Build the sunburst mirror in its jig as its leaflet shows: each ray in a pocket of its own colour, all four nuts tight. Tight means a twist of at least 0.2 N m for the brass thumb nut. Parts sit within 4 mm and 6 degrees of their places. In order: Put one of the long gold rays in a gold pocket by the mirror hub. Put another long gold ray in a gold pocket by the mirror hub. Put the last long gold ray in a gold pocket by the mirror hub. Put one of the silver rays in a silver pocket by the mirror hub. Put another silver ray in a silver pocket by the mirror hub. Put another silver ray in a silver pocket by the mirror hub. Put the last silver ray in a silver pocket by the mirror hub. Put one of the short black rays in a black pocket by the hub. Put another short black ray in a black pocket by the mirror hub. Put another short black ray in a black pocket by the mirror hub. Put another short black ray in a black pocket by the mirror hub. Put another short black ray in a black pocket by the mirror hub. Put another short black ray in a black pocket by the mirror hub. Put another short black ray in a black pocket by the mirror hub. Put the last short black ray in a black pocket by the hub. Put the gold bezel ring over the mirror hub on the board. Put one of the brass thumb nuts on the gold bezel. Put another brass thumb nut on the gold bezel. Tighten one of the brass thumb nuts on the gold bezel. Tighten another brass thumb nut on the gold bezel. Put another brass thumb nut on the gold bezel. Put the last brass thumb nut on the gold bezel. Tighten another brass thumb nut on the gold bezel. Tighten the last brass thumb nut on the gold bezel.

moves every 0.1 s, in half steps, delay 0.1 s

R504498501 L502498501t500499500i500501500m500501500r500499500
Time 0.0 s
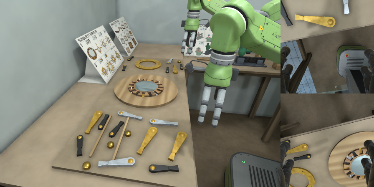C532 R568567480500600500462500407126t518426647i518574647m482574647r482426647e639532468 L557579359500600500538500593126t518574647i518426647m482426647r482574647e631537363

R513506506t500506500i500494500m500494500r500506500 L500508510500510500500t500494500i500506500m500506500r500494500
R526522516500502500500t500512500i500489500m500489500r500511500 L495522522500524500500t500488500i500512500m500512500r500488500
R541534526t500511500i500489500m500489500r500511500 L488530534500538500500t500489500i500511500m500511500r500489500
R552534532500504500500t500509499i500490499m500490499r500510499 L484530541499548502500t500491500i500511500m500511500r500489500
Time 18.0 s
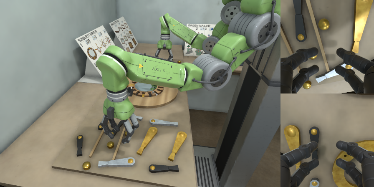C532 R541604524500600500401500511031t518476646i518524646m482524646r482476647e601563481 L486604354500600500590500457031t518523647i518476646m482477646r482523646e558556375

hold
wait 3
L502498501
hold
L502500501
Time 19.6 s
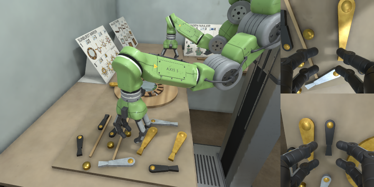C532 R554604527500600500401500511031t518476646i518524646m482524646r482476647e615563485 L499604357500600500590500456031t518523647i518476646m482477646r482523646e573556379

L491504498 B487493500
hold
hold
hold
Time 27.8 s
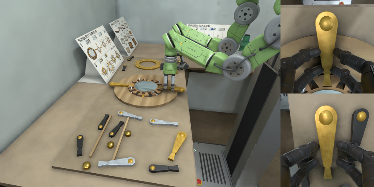C532 R563616530500600500401500511031t518476646i518524646m482524646r482476646e625566486 L541613451504600499480500402019t519516646i518481646m482486645r482514645e595561400

Rt500502500i500498500m500498500r500503500 Lt500486494i501521491m501515493r501486494
Rt500504500i500496500m500496500r500505500 Lt500495498i500507497m500505498r500495498
Rt500504500 Lt500501500i500499500m500499500r500501500
R503500500500498500500t500504500i500496500m500496500r500505500 L501500498500498500500t500501500i500499500m500499500r500501500
Rt500504500i500496500m500496500r500505500 Lt500502500i500499500m500499500r500501500
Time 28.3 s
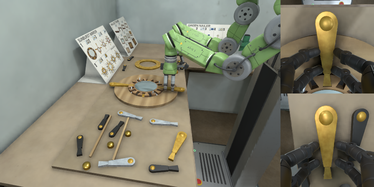C532 R563616530500600500401500511025t518480646i518521646m482521646r482479646e625566486 L541613451504600499480500402022t519518646i518480646m482485645r482515645e595561400

Rt500499500i500501500m500496500 Lt500502500i500498500m500498500r500502500
Rt500503499i500495499m500496499r500504499 L501496498t500503500i500497500m500496500r500504500
Rt500510496i500485495m500487495r500513495 L503484500500502500500r500503500
R501498498t500517493i500476490m500479490r500521490 L503468497t500502500i500499500m500496500r500504500
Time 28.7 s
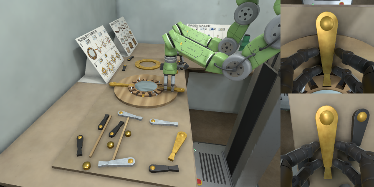C532 R563616530500600500401500510024t518481646i518520646m482516646r482484646e625566486 L541612451504600499481500402027t519521646i518477646m482482645r482517645e595561400

R501484498t500518493i500474489m500478490r500522489 L501458483500496500500i500501500m500496501r500503501
R500468497t500514494i500479491m500483492r500517492 L499456460500486500500t500501500i500501500r500503501
R494454492500490500500t500511496i500483494m500487495r500513495 L497472433500476500500t500501500
R487448484500474500500 L495490408499466502500r500502500
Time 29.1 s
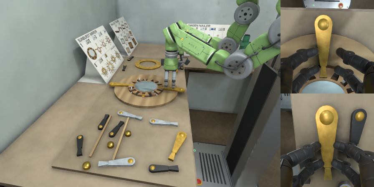C532 R562613530500600500401500510020t518483646i518518646m482514645r482486645e624566486 L541605447504600500484500401030t519523646i518477646m482478646r482521646e596559399

R475456474500450500500t500512495i500481493m500486494r500515494 L494500387499458502500m500499500
R464468465500430500500t500514494i500479491m500483492r500517492 L494500371499452502500r500501500e545506464
R453482457500410500500t500516493i500476489m500481491r500520490 L493500366499450502500e543506473
R448494450500398500500t500517493i500475489m500480491r500521490 L493500363499450502500e537504483
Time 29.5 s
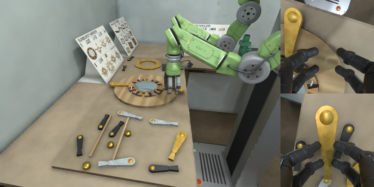C532 R557604525500600500403500477020t518482646i518519646m482514645r482486645e621564488 L539604425503600501513501401030t519523646i518477646m482477646r482523646e604559391

R444498449499394502500 L493500363497450500500e528504494
R445500450499394502500 L493502363496448502500
R444498449499394502500 L492500364496448502500i500499500
R446498449499392502500 L495502364496450502500
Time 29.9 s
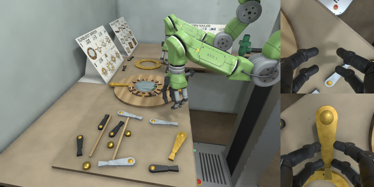C532 R545604515500600500445500417019t518483646i518518646m482514645r482487645e616561489 L537604397502600502548501412030t519523646i518477646m482477646r482523646e610560389

R446498449499392502500 L493506363496450502500
R446498449499394502500 L493514366494450501500
R444498449499394502500 L494526384496456499500
R444496449499392502500 L495534405497464500500
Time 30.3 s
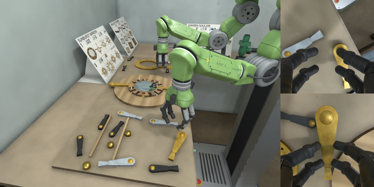C532 R534604504500600500519500402019t518483646i518518646m482514645r482487645e607558490 L535605369501600502576501435031t519523646i518476646m482477646r482523646e607560389

R445498450499392502500 L497530433496476502500
R448498450499396502500 L498518458496486502500
R454498458499410502500 L500508482
R464500465500426503500 L501502496497498500500
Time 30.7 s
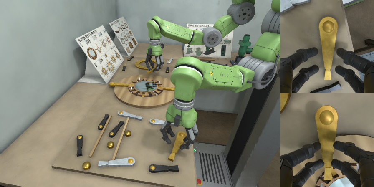C532 R521604493501600500583499444019t518483646i518518646m482514645r482487645e597555488 L534611353501600501587500451031t519523646i518476646m482477646r482523646e602561387

R476512478500448503500
R487524487499468502500
R495524493499486502500
R501518498
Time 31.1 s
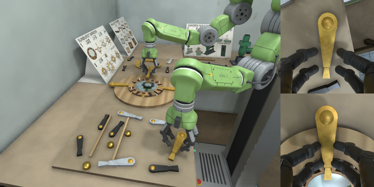C532 R515607488501600500598499481019t518483646i518518646m482514645r482487645e592553487 L534612353501600500588500452031t519523646i518476646m482477646r482523646e602562386

R502508501t500514494i500478491m500484493r500516493
Rt500512495i500482493m500488495r500512495
hold
hold
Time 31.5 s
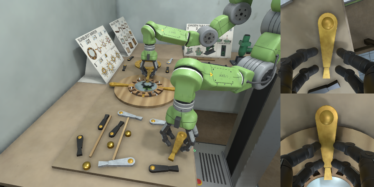C532 R515609487500600500599500483020t518482646i518518646m482514645r482486645e592554487 L534612353501600500588500452031t519523646i518476646m482477646r482523646e602562386

hold
hold
R503500503
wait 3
R502500501 L502506501
R503502503 L502512501
